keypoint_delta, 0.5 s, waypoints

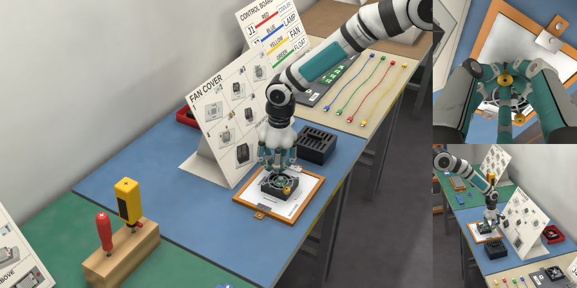R 163 867 1068, 0 100 0, 53 0 -85, 18, tips 0 -17 147, 17 -6 147, 10 14 147, -10 14 147, -16 -5 147. Base. Camera 922, 0 59 80, 100 1 0

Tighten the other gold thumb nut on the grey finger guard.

R499500500531500486473500514t500515491i479508486m488483487r512483487l521506487 B500500500
